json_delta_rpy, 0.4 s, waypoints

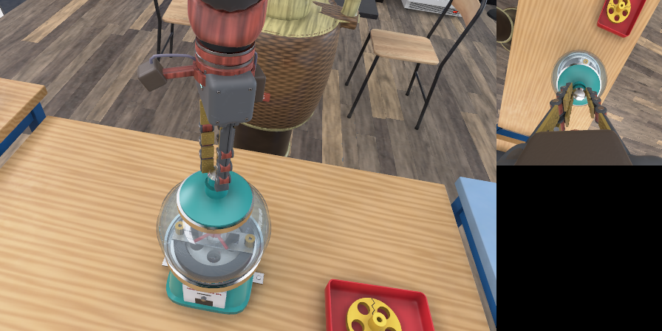R 716 37 1038, 1 0 -100, 85 52 1, 28. Base. Camera 1051 134 1422, -68 -11 -73, -26 96 9

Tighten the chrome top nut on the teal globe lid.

{"arm": {"position": {"x": -0.3, "y": -1.7, "z": 0.6}, "rotation": {"roll": 0.3, "pitch": 0.2, "yaw": -55.7}, "grip": 0.15}, "base": {"forward": 0.1, "left": -0.6, "turn_left": 0.0}}
